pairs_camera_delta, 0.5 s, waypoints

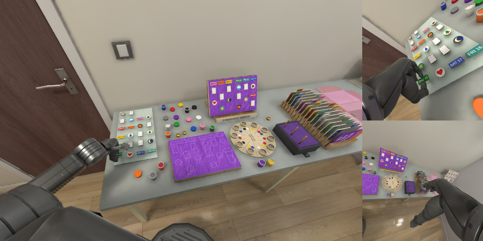R 426 -71 147, 1 69 73, 34 -68 64, 96, tips 15 -12 123, 21 106 124, 4 106 125, -13 107 122, -28 104 102. L -300 164 692, 0 70 71, 20 70 -69, 5, tips 18 -32 106, 18 -60 108, 6 -43 69, -10 -41 61, -21 -40 55. Base. Head 20 46. Camera 643, -1 -69 -72

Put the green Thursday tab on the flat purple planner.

R: position x=+1 y=+0 z=+0 | L: position x=+181 y=-46 z=+22 grip=-2 thumb thumb_x=+0 thumb_y=-1 thumb_z=-1 index index_x=+1 index_y=+3 index_z=-1 middle middle_x=+0 middle_y=+0 middle_z=+0 ring ring_x=+0 ring_y=+0 ring_z=+1 little little_x=+1 little_y=+0 little_z=+0 | base forward=+0 left=+0 turn_left=+0.0
